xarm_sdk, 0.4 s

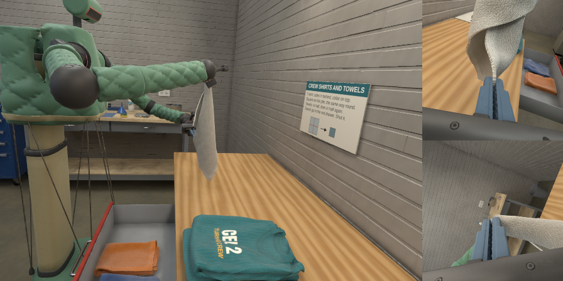R 711 -216 1381, 20 97 -12, 51 -21 -83, 2. L 679 -33 1043, 21 -93 -30, -98 -21 -2, 3. Base. Camera 542 -1461 1387, 16 96 -24, 99 -14 7
right.set_servo_cartesian([710.6, -215.7, 1381.0, -98.4, -32.7, -7.0])
right.set_gripper_position(18)
left.set_servo_cartesian([678.5, -32.9, 1042.9, -175.6, -72.5, -82.1])
left.set_gripper_position(22)
base.move(0.0, 0.0, 0.0)

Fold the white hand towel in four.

right.set_servo_cartesian([731.0, -203.7, 1390.3, -97.9, -33.7, -7.2])
right.set_gripper_position(0)
left.set_servo_cartesian([695.6, -83.7, 1022.3, -175.7, -82.6, -80.1])
left.set_gripper_position(14)
base.move(-0.1, 0.0, 0.0)
